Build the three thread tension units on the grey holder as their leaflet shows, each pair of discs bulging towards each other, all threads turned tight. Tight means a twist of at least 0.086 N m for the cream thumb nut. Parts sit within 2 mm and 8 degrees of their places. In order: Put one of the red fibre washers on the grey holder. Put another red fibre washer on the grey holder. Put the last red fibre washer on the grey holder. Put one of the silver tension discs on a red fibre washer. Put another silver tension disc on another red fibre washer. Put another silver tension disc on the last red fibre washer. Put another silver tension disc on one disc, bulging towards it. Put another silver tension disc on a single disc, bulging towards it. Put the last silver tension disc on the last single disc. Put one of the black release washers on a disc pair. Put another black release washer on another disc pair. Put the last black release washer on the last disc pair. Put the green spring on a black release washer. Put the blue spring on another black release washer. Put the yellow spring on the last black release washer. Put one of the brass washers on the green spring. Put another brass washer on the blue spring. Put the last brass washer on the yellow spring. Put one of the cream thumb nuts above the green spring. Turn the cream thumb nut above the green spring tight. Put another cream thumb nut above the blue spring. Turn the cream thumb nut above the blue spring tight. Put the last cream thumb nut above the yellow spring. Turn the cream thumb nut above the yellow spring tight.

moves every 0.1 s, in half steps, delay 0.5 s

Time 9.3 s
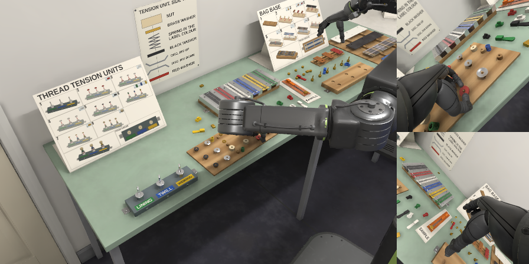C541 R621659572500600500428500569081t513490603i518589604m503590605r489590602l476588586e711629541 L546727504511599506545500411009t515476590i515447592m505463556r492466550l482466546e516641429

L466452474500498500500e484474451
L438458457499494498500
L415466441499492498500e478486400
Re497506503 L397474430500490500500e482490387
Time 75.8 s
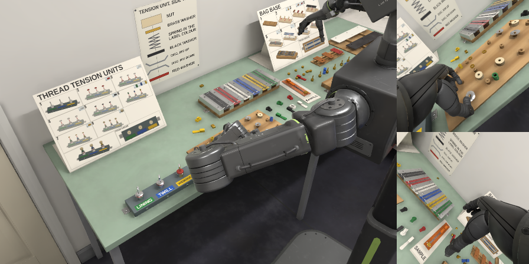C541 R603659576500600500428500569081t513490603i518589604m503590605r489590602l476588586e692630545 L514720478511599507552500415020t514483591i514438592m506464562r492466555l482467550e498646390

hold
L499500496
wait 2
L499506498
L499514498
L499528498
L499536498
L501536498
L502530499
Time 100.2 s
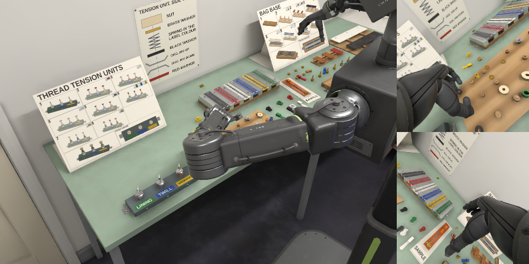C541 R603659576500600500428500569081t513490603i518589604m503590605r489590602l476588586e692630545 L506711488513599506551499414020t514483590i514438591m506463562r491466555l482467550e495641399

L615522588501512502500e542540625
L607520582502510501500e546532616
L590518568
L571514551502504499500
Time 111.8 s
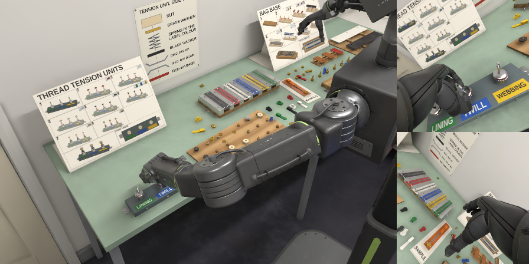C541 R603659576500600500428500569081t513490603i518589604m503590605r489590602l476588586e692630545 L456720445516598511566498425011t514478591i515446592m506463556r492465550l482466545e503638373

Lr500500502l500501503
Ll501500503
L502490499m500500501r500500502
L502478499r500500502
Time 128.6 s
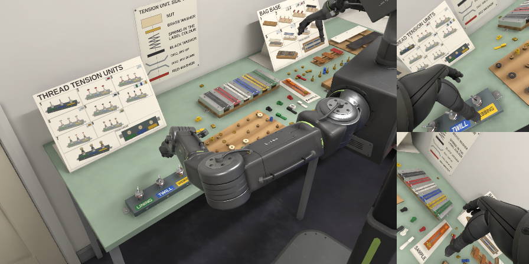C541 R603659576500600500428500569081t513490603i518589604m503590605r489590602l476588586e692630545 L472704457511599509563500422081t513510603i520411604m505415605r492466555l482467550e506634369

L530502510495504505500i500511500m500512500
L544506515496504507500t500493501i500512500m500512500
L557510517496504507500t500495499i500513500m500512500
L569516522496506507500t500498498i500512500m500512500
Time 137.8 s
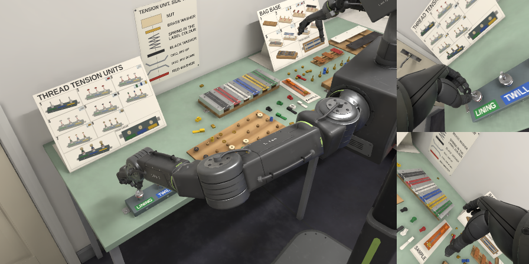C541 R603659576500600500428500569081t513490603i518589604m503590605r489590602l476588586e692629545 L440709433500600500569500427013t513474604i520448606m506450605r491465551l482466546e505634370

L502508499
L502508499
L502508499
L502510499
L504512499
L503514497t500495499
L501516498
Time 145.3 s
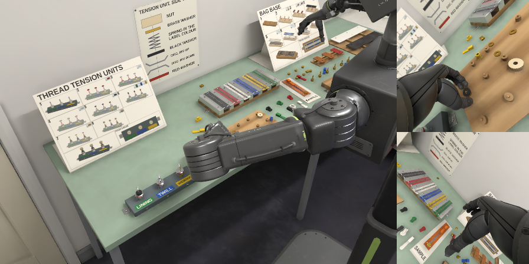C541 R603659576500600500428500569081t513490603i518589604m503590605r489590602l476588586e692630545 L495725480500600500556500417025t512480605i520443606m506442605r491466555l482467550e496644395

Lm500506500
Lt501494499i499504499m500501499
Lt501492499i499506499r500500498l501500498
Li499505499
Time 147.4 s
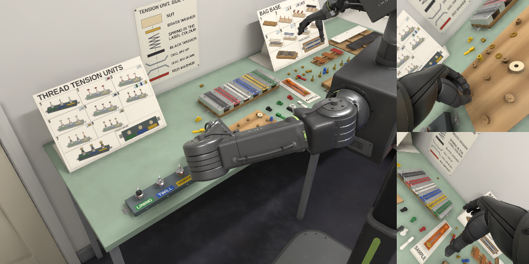C541 R603659576500600500428500569081t513490603i518589604m503590605r489590602l476588586e692630545 L495721480500600500556500417013t512475605i520450606m505450605r492466552l482466547e497641393

L399460410500488500500
L395472407500486500500
L393484408500488500500
L395492409
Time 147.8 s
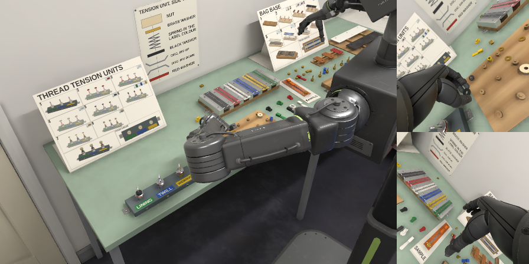C541 R603659576500600500428500569081t513490603i518589604m503590605r489590602l476588586e693629545 L489711474500600500558500419013t512475605i520450606m505450605r492466552l482466547e499635384

L406498419
L422504431t500494498m501501500r500500499
L446512451501498502500
L468522468
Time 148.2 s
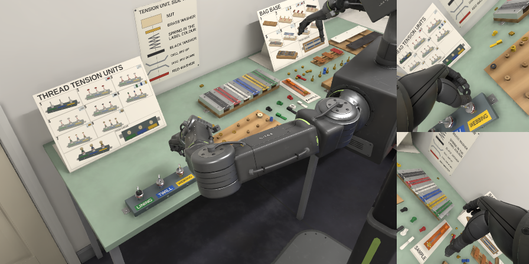C541 R603659576500600500428500569081t513490603i518589604m503590605r489590602l476588586e692629545 L473705461500600500564500423013t512475605i520450606m505450605r492466552l482466547e504634373

L484520482
hold
L499504496
hold
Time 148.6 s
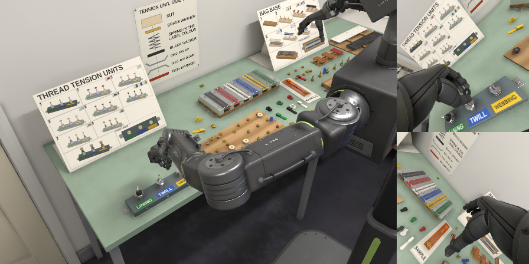C541 R603659576500600500428500569081t513490603i518589604m503590605r489590602l476588586e692630545 L459705448500600500566500424013t511475605i520450606m505449605r492466551l482466547e506634368

hold
hold
hold
Lt502494499i499505498
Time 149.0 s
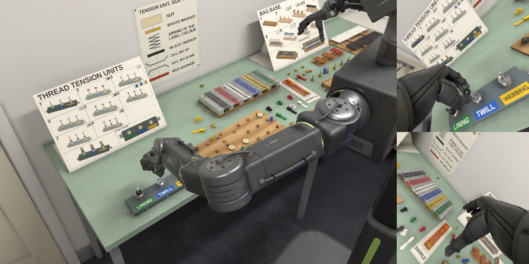C541 R603659576500600500428500569081t513490603i518589604m503590605r489590602l476588586e692630545 L456708445500600500566500425013t511474604i520450606m506449605r492466551l482466547e506634368

L502498501
hold
hold
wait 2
L501500498
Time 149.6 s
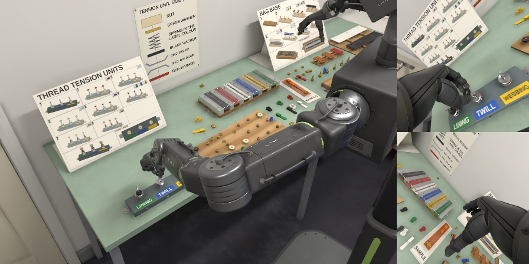C541 R603659576500600500428500569081t513490603i518589604m503590605r489590602l476588586e692630545 L456708445500600500566500425013t511475605i520450606m506449605r492466551l482466547e506634368

L501504498
L501508498
L502510499e492496509
L502510499t503493498i499505499m499502499
L502510499
L501512498
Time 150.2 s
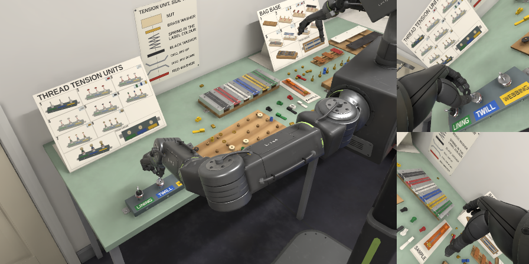C541 R603659576500600500428500569081t513490603i518589604m503590605r489590602l476588586e692630545 L456708446500600500566500425013t511475605i520450606m506449605r492466551l482466547e506635369

L501514498
L502514499
L502514499
L502514499
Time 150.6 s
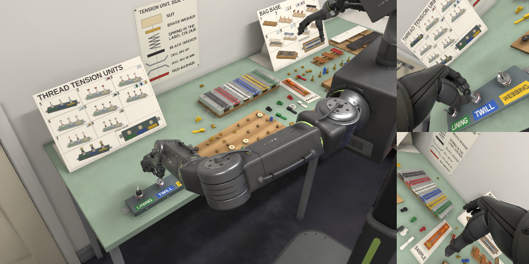C541 R603659576500600500428500569081t513490603i518589604m503590605r489590602l476588586e692630545 L456710446500600500566500425013t512474605i520450606m505450605r492466551l482466547e505634369

L502514499
L502514499t500494499m500501500
L502514499
hold
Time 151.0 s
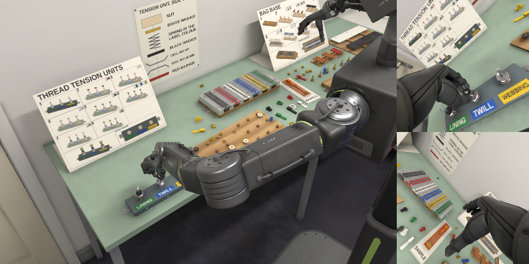C541 R603659576500600500428500569081t513490603i518589604m503590605r489590602l476588586e692630545 L456713446500600500566500425013t513475604i520450606m505450605r492466551l482466547e505634370

L501506498
hold
hold
L502500499
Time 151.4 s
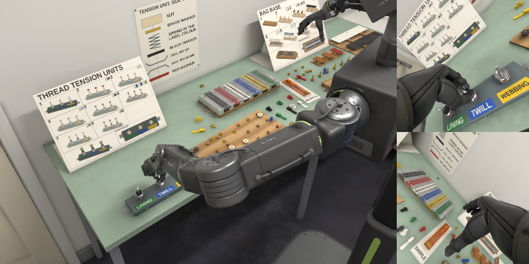C541 R603659576500600500428500569081t513490603i518589604m503590605r489590602l476588586e692630545 L456715446500600500566500425013t512475605i520450606m505450605r492466551l482466547e504635371

hold
hold
hold
Lt501495499i499504499
Lt500498500i500501500m500501500
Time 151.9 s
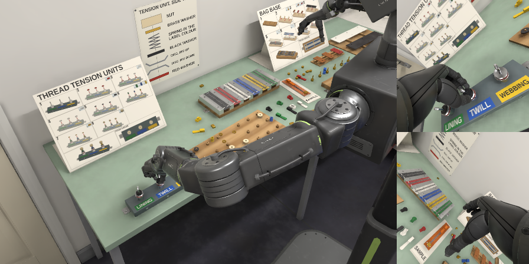C541 R603659576500600500428500569081t513490603i518589604m503590605r489590602l476588586e692630545 L456716446500600500566500425013t511475605i520450606m505450605r492466551l482466547e504635371

Lt500501500i500499500m500499500
Lt500501500i500499500m500498500
Lt500502500i500498500m500497500
Lt500503500i500497500m500497500
Lt500505500i500494500m500495500r500500501
Lt501502500i500494499r500500502l500500501
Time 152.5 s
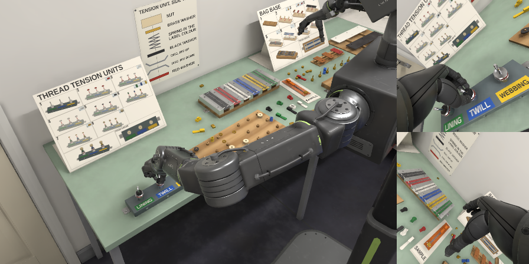C541 R603659576500600500428500569081t513490603i518589604m503590605r489590602l476588586e692630545 L456716446500600500566500425014t511476605i520449606m505449606r492466551l482466547e504635372

Li500497499r500501503
Ll500500501
L501496498t501499500r500500502l500500501
L501486498r500500502l500500501
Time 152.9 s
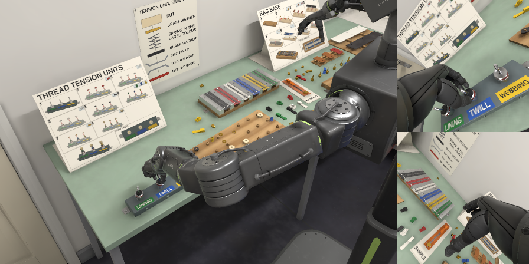C541 R603659576500600500428500569081t513490603i518589604m503590605r489590602l476588586e692630545 L456716446500600500566500425021t511479605i520446606m505445605r492466551l482466547e504635372

L502472499l500500501
L505450505l500500501
L515434516t500501500i500499500m500499500
L534440545500502500500
L554458574500504500500l501501501
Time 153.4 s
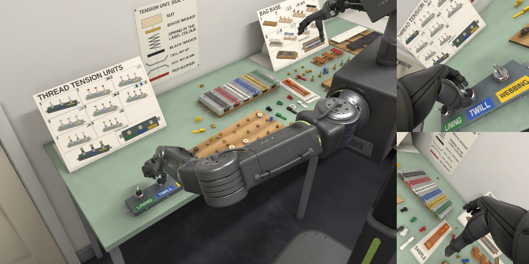C541 R603659576500600500428500569081t513490603i518589604m503590605r489590602l476588586e692630545 L456716446500600500566500425024t512479605i520443605m505443605r492466554l482466548e504635371

L570480599500508500500e470492554
L577496611500510500500e465492573
L580510614500512500500
L582522612500512500500
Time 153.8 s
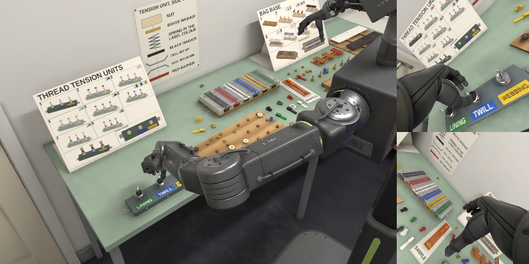C541 R603659576500600500428500569081t513490603i518589604m503590605r489590602l476588586e692630545 L457709447500600500566501425025t512479605i520442605m505442605r492466555l482466549e505634369

L581536608500512500500
L578544605502512499500
L571548596502512499500
L563546584502510499500e485524587
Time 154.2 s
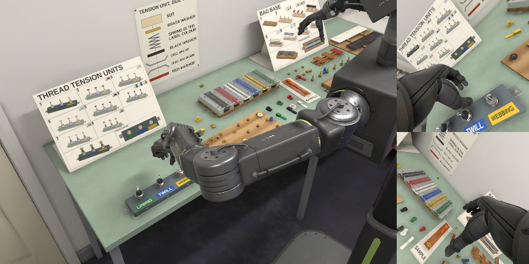C541 R603659576500600500428500569081t513490603i518589604m503590605r489590602l476588586e692630545 L467705462500600500563500423026t512480605i520442605m505442605r492467556l482467550e501633378

L550538565
L536528546
L522516527
hold
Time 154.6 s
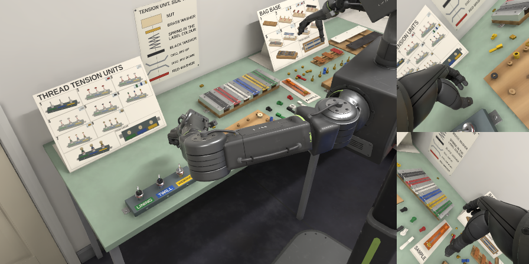C541 R603659576500600500428500569081t513490603i518589604m503590605r489590602l476588586e692630545 L478711479500600500558500419026t512480605i520442605m505442605r492467556l482467550e496636393

hold
hold
hold
hold
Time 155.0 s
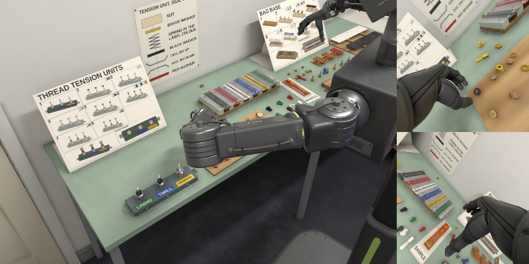C541 R603659576500600500428500569081t513490603i518589604m503590605r489590602l476588586e693629545 L486717489500600500555500417026t512480605i520442605m505442605r492467556l482467550e495639403

hold
L499500496
hold
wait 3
L501506498
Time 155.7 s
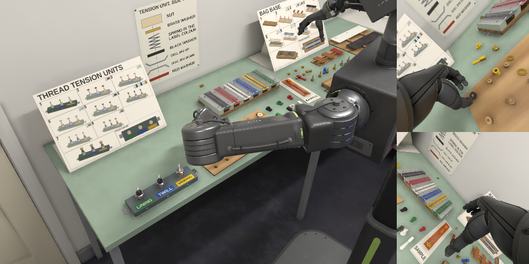C541 R603659576500600500428500569081t513490603i518589604m503590605r489590602l476588586e693630545 L487717491500600500555500417026t512480605i520442605m505442605r492467556l482467550e495639403

L501514496
L501526496
L501534496
L499534498
L500530500
L502520499
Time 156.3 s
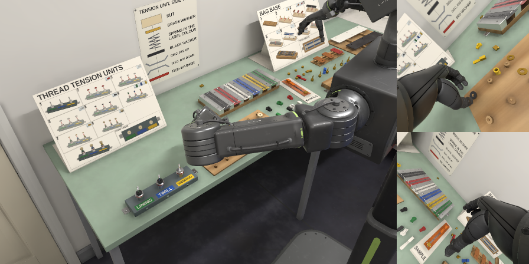C541 R603659576500600500428500569081t513490603i518589604m503590605r489590602l476588586e693630545 L486718490500600500555500417026t512480605i520442605m505442605r492467556l482467550e495640403

L501510498500500500500
hold
Lt500495500i500503500m500503500
Lt500493500i500505500m500505500
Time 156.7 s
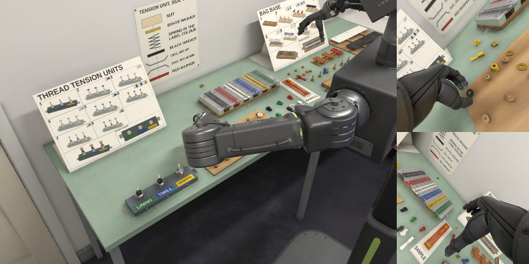C541 R603659576500600500428500569081t513490603i518589604m503590605r489590602l476588586e693630545 L486723490500600500555500417026t512480605i520442605m505442605r492467556l482467550e495643404

Li500505500m500505500
Lt500493500i500506500m500506500
Lt500494500i500506500m500506500
Lt500499500i499501500m500506500
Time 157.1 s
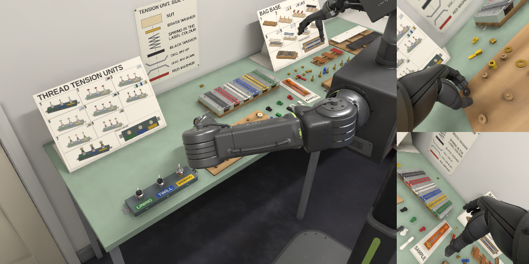C541 R603659576500600500428500569081t513490603i518589604m503590605r489590602l476588586e693629545 L486725490500600500555500417026t512480605i520442605m505442605r492467556l482467550e495643405

Lt501493498i499503499m500502499r500500499
Lt501492497m500501498r500500498l500500498
Lr500500497
Ll500500498
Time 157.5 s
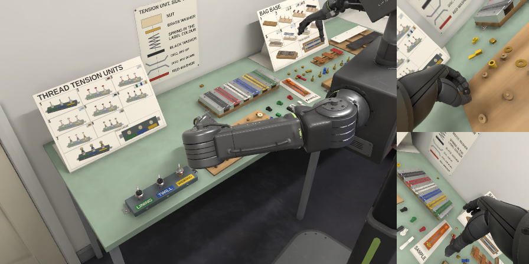C541 R603659576500600500428500569081t513490603i518589604m503590605r489590602l476588586e693630545 L486725490500600500555500417014t512473605i521447606m505448606r492467556l482467550e495643405

Lt501494498l500499498
hold
Lr500499499
hold
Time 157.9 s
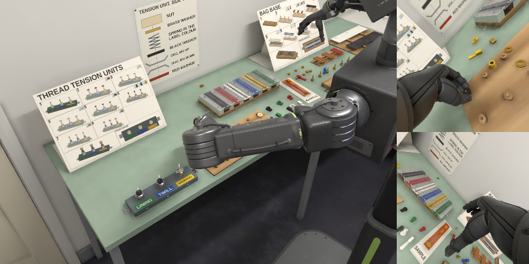C541 R603659576500600500428500569081t513490603i518589604m503590605r489590602l476588586e693630545 L486725490500600500555500417012t512472605i520447606m505449606r492467554l482467549e495643405

hold
L499496498
L499494498
L499490498
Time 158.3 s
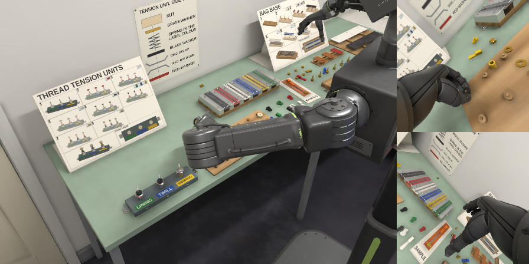C541 R603659576500600500428500569081t513490603i518589604m503590605r489590602l476588586e693630545 L486725490500600500555500417012t512472605i520447606m505448605r492466552l482466547e495643405

L501486498
L501476498
L501464496
L495448483500498500500
L486436465500494500500
L473434433500490500500e506462427
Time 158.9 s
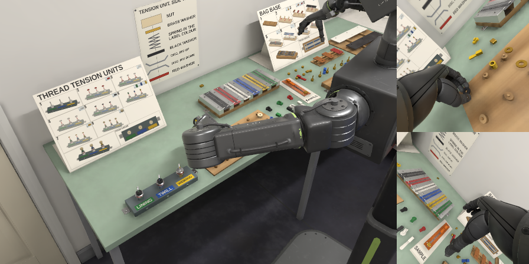C541 R603659576500600500428500569081t513490603i518589604m503590605r489590602l476588586e693630545 L486724490500600500555500417012t512472605i520447606m505448605r492466552l482466547e495643404

L461436407500486500500e514462404
L452440385500488500500e524464387
L447446374500488500500i499505498r500500499
L450464375
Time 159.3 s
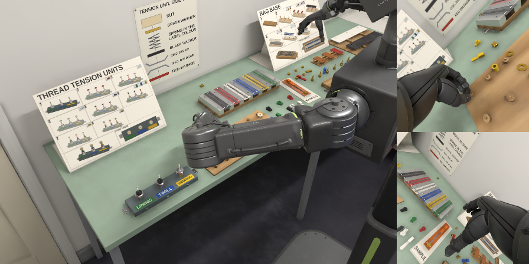C541 R603659576500600500428500569081t513490603i518589604m503590605r489590602l476588586e693629545 L486719489500600500556500417012t512472605i520447606m505448605r492466552l482466547e495640401

L456482388
L466506416
L478520446
L488520472
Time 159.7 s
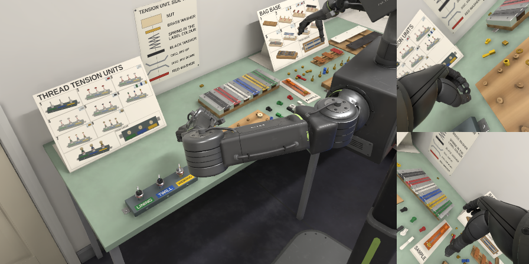C541 R603659576500600500428500569081t513490603i518589604m503590605r489590602l476588586e693629545 L480709475499600500561501421012t512472605i520447606m505448605r492466552l482466547e498634385

hold
hold
hold
hold
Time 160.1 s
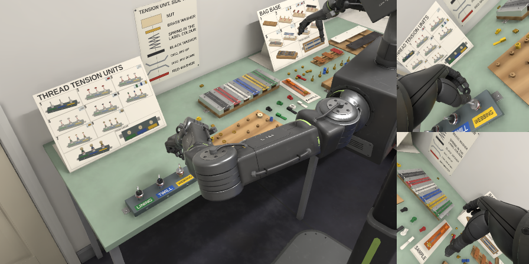C541 R603659576500600500428500569081t513490603i518589604m503590605r489590602l476588586e692630545 L473706459500600501563501422012t512473605i520447605m505448605r492466551l482466546e504634372

L503500497
L504502499
L504504499
L502506499
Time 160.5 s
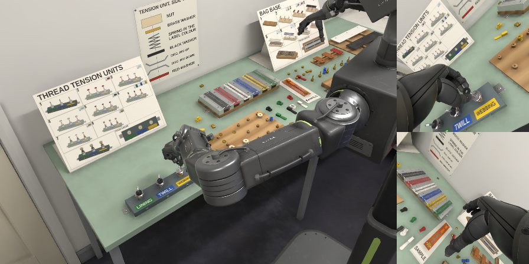C541 R603659576500600500428500569081t513490603i518589604m503590605r489590602l476588586e692630545 L472708457500600500563500422012t512473605i520447605m505448605r492466551l482466546e504634371

L502510499
L502512499
L502512499
L502512499
L501512498
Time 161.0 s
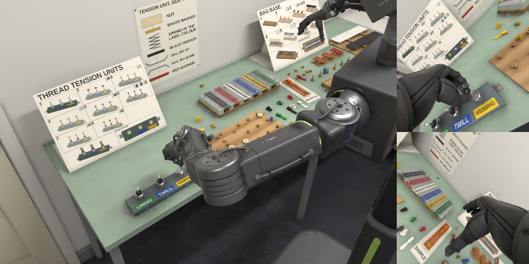C541 R603659576500600500428500569081t513490603i518589604m503590605r489590602l476588586e692630545 L473709457500600500563500422012t512473605i520447605m505448605r492466551l482466546e504634372

L501514498
L501514498
L501514498
L502514499
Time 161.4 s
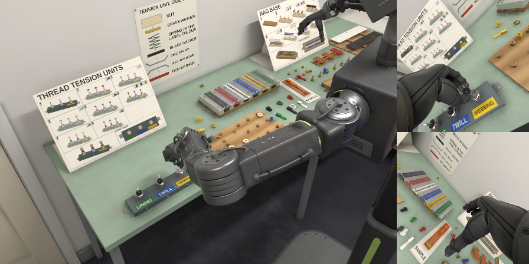C541 R603659576500600500428500569081t513490603i518589604m503590605r489590602l476588586e692630545 L473711457500600500563500422012t512473605i520447605m505448605r492466551l482466546e504635372

L502514499
L502514499
L501512498
hold
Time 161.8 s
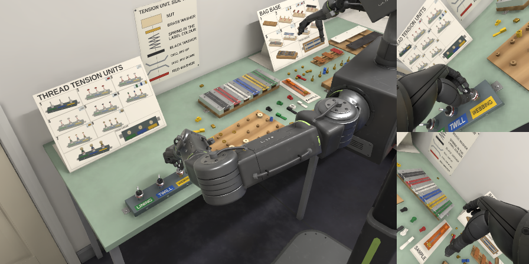C541 R603659576500600500428500569081t513490603i518589604m503590605r489590602l476588586e692630545 L473713457500600500563500422012t512473605i520447605m505448605r492466551l482466546e503636373

hold
hold
L502500499
hold
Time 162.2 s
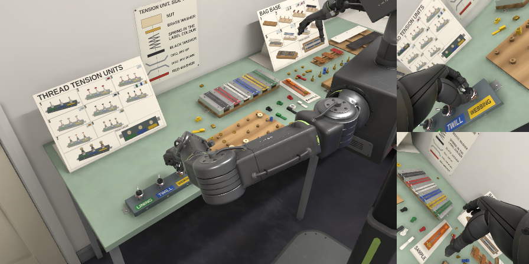C541 R603659576500600500428500569081t513490603i518589604m503590605r489590602l476588586e692630545 L473716457500600500563500422012t512473605i520447605m505448605r492466551l482466546e503636374

hold
hold
hold
hold
L502498499
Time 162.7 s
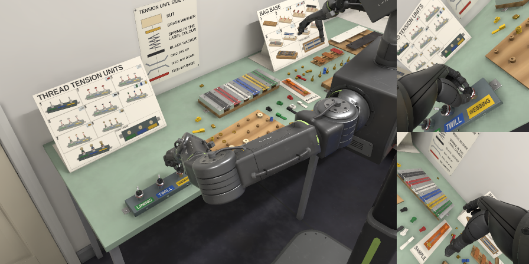C541 R603659576500600500428500569081t513490603i518589604m503590605r489590602l476588586e692630545 L473716457500600500563500422012t512472605i520447605m505448605r492466551l482466546e503636374

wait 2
Lt500497500i500502500m500501500
Lt500499500i500501500m500501500
Lt500501500i500499500m500499500
Lt500502500i500498500m500498500
Lt500502500i500497500m500497500
Lt500503500i500497500m500497500
Lt500503500m500496500
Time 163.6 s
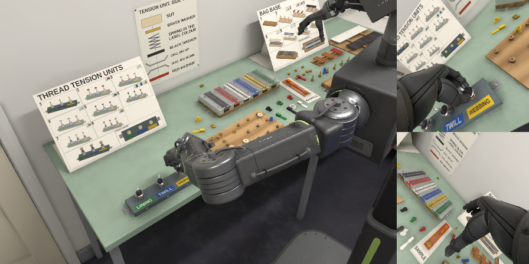C541 R603659576500600500428500569081t513490603i518589604m503590605r489590602l476588586e692630545 L473716457500600500563500422013t512473605i521447606m505448606r492466551l482466546e503636374

hold
Lt501502500m500499500r500500501l500500501
Lr500500502
Lr500500503
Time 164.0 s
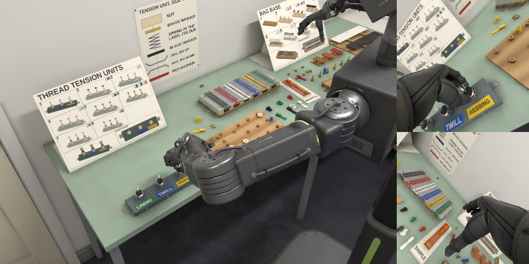C541 R603659576500600500428500569081t513490603i518589604m503590605r489590602l476588586e692630545 L473716457500600500563500422018t512476605i521444606m505445605r492466551l482466546e503636374

Li499500500r500500502l500500501
L502492499r500500502l500500501
L502482499l500500501
L504462501l500500501
L511440503r500500501
L534434515500502500500t500499500i500501500m500501500
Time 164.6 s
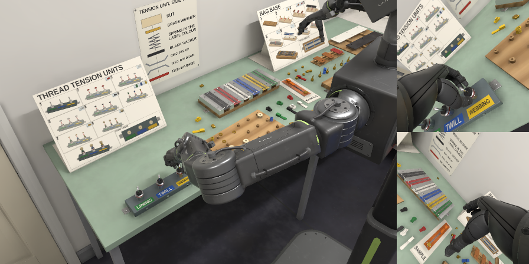C541 R603659576500600500428500569081t513490603i518589604m503590605r489590602l476588586e692630545 L473716457500600500563500422023t513478605i520443606m505443605r492466554l482466548e503636374

L565448531500504500500l501501501e495486505
L595476548499506498500
L613500559499510498500
L620518563499512498500
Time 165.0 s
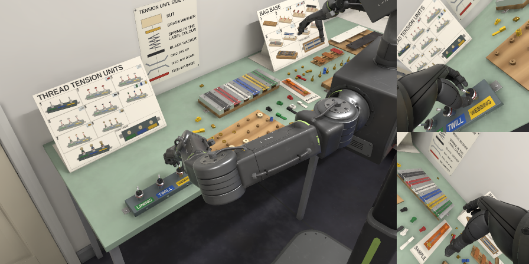C541 R603659576500600500428500569081t513490603i518589604m503590605r489590602l476588586e692630545 L473712457500600500563500422023t513478605i520443606m505443605r492466555l482466549e504635373

L623526565500514500500
L624530562500514500500e470520585
L624530562502514499500e473524595
L622530563502516499500
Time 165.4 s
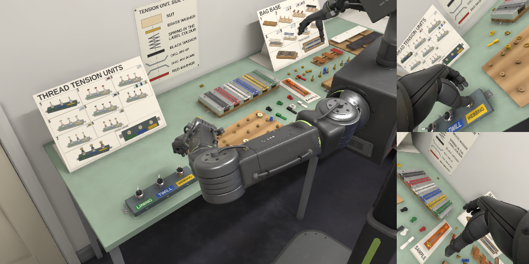C541 R603659576500600500428500569081t513490603i518589604m503590605r489590602l476588586e692630545 L485706463500600500561500421021t513477605i520444606m505444605r492466556l482467550e502634375

L622532563502516499500
L617530560502514499500
L607528555502510499500
L590522545500508500500e499532592
